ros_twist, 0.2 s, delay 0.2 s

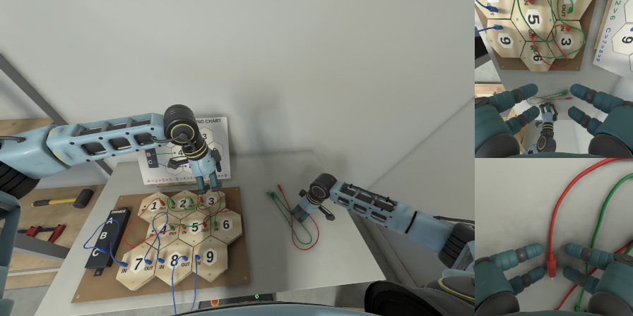R 392 -319 -6, 1 1 -100, -52 85 0, 25, tips 18 -21 110, 19 20 109, -19 20 109, -19 -20 109. L 416 38 254, 0 -22 -98, 100 1 0, 40, tips 19 28 113, 19 -28 113, -19 -28 113, -19 28 112. Base. Head -5 48. Camera 131 -8 671, 67 -6 -74, -9 -100 0

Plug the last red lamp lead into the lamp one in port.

right_twist: {linear: {x: 0.034, y: 0.023, z: -0.003}, angular: {x: 0.00, y: 0.00, z: 0.00}}
right_gripper: {position: 0.022}
right_thumb: {thumb_x: 0.000, thumb_y: 0.018, thumb_z: -0.004}
right_index: {index_x: 0.000, index_y: -0.017, index_z: -0.003}
right_middle: {middle_x: 0.000, middle_y: -0.019, middle_z: 0.002}
right_ring: {ring_x: 0.000, ring_y: 0.019, ring_z: 0.002}
left_twist: {linear: {x: 0.002, y: -0.001, z: -0.001}, angular: {x: 0.00, y: 0.00, z: 0.00}}
left_gripper: {position: 0.040}
left_thumb: {thumb_x: 0.000, thumb_y: 0.000, thumb_z: 0.000}
left_index: {index_x: 0.000, index_y: 0.000, index_z: 0.000}
left_middle: {middle_x: 0.000, middle_y: 0.000, middle_z: 0.000}
left_ring: {ring_x: 0.000, ring_y: 0.000, ring_z: 0.000}
cmd_vel: {linear: {x: 0.000, y: 0.000}, angular: {z: 0.00}}
head: {pan: 0.00, tilt: 0.00}
